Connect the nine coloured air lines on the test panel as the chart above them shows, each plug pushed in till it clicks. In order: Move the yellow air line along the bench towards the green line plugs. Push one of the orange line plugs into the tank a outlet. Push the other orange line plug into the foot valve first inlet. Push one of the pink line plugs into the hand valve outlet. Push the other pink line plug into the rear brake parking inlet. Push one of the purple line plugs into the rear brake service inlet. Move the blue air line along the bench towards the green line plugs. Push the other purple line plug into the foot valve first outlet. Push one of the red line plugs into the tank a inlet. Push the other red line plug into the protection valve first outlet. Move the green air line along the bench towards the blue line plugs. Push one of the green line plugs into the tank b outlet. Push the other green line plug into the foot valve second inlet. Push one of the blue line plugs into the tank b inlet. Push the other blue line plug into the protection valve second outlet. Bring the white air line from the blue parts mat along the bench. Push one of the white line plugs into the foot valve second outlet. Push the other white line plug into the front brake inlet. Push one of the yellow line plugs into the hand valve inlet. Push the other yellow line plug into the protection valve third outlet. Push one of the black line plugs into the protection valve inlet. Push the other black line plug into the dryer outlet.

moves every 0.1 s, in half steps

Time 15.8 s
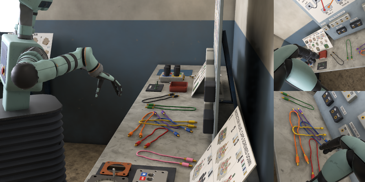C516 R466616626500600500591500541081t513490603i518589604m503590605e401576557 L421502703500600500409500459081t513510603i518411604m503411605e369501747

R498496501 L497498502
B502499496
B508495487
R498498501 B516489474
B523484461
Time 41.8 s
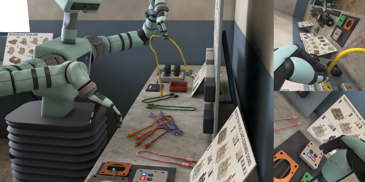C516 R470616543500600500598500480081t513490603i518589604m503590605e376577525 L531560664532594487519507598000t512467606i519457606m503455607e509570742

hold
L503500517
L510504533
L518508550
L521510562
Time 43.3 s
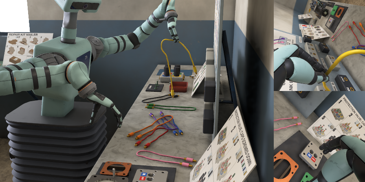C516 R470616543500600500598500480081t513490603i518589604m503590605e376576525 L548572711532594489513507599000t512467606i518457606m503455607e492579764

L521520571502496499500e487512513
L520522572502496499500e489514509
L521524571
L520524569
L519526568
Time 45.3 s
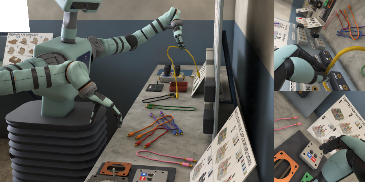C516 R470616543500600500598500480081t513490603i518589604m503590605e376576525 L559586747533594490511506599000t512467606i519457606m503455607e489582767

hold
hold
hold
hold
hold
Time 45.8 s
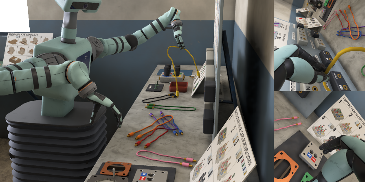C516 R470616543500600500598500480081t513490603i518589604m503590605e376576525 L559586747533594490511506599000t512467606i519457606m503455607e489582767

hold
hold
hold
hold
hold
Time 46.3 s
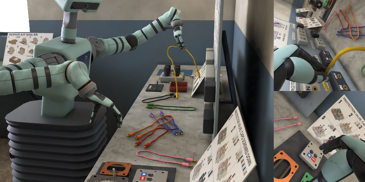C516 R470616543500600500598500480081t513490603i518589604m503590605e376576525 L559586747533594490511506599000t512467606i519457606m503455607e489582767

hold
hold
hold
hold
hold
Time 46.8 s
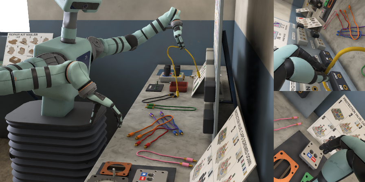C516 R470616543500600500598500480081t513490603i518589604m503590605e376576525 L559586747533594490511506599000t512467606i519457606m503455607e489582767

hold
hold
hold
hold
hold
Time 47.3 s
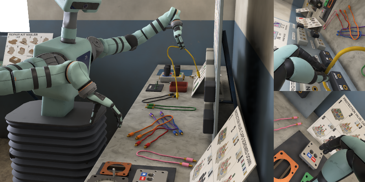C516 R470616543500600500598500480081t513490603i518589604m503590605e376576525 L559586747533594490511506599000t512467606i519457606m503455607e489582767

hold
hold
hold
hold
hold
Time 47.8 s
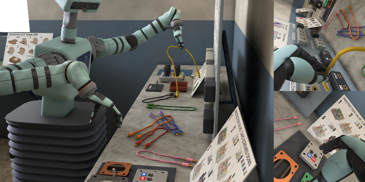C516 R470616543500600500598500480081t513490603i518589604m503590605e376576525 L559586747533594490511506599000t512467606i519457606m503455607e489582767

hold
hold
hold
hold
hold
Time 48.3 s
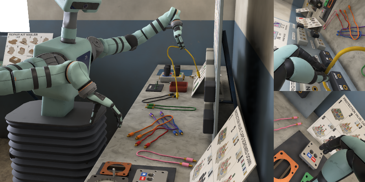C516 R470616543500600500598500480081t513490603i518589604m503590605e376576525 L559586747533594490511506599000t512467606i519457606m503455607e489582767

hold
hold
hold
hold
hold
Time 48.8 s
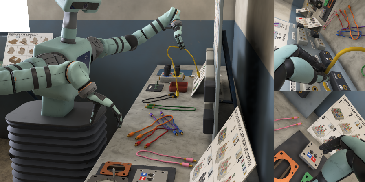C516 R470616543500600500598500480081t513490603i518589604m503590605e376576525 L559586747533594490511506599000t512467606i519457606m503455607e489582767

hold
hold
hold
hold
hold
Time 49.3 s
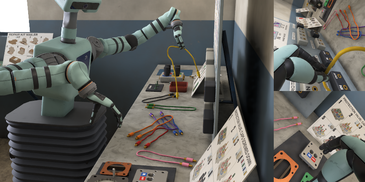C516 R470616543500600500598500480081t513490603i518589604m503590605e376576525 L559586747533594490511506599000t512467606i519457606m503455607e489582767

hold
hold
hold
hold
hold
